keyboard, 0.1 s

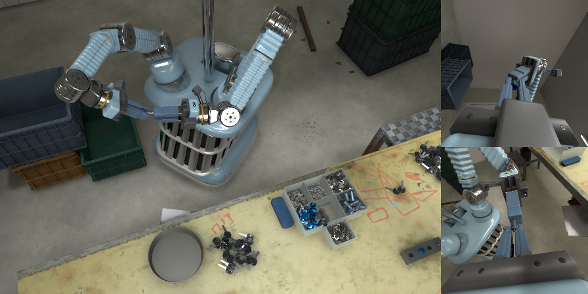R -224 900 679, 73 68 11, 16 -1 -99, 10. L -181 908 680, -97 -18 -16, 17 -98 3, 15. Camera 1028, 1 85 53, 100 -1 0

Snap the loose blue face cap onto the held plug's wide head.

R> x5 L> a2 x8
